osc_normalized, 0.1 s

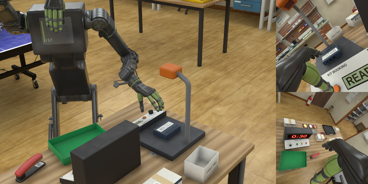R 418 85 1310, 0 0 -100, 100 0 0, 96, tips 15 -12 123, 21 106 124, 4 106 125, -13 107 122, -28 104 102. L 378 458 853, 28 26 -92, -66 -65 -38, 96, tips 15 12 123, 21 -106 124, 4 -106 125, -13 -107 121, -27 -101 104. Camera 1976 365 1748, -90 2 -45, 4 100 -4

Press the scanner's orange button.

[0.000, 0.000, 0.000, 0.000, 0.000, 0.000, -1.00, 0.000, 0.000, 0.000, 0.000, 0.000, 0.000, 0.000, 0.000, 0.000, 0.000, 0.000, 0.000, 0.000, 0.000, 0.000, 0.000, 0.000, 0.000, 0.000, 0.000, 0.000, -1.00, 0.000, 0.000, 0.000, 0.000, 0.000, 0.000, 0.000, 0.000, 0.000, 0.000, 0.000, 0.000, 0.000, 0.000, 0.000]
